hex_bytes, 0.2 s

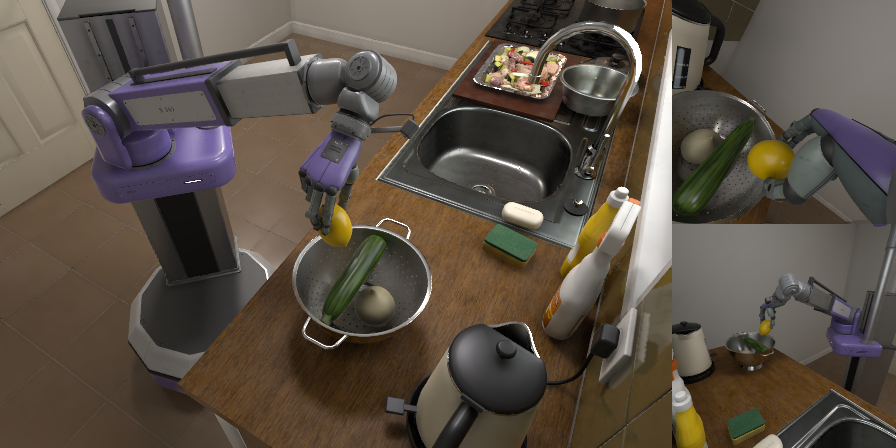R -16 523 526, -10 99 -7, -51 -12 -85, 51, tips 15 13 122, 24 79 123, 6 78 123, -8 29 66, -17 31 59. Camera 733, -1 72 70, 100 1 0

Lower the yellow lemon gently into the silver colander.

7BD8CB8398157D17DB9D1800800800800800800800800800800800800800800800
